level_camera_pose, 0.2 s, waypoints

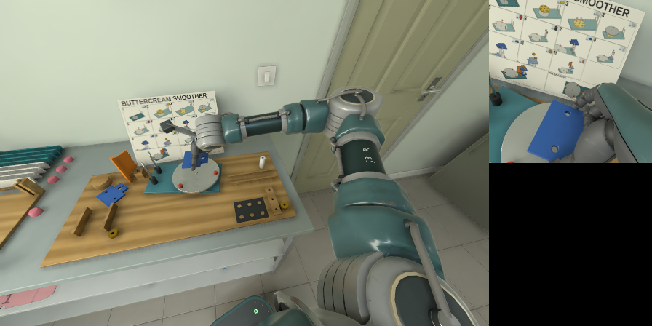R -180 411 425, -37 93 -4, -11 0 99, 54, tips 15 0 125, 15 93 126, 6 45 63, -10 41 56, -22 41 51. Base. Head -29 46. Camera 548, 0 72 69, 100 0 0
R455603356463593496489500599054t500500500i500500500m500500500r500500500l500500500 B500500500 E500500

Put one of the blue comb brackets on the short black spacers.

R440598356462593498492499600038t501523500i501477500r499501500 E501500
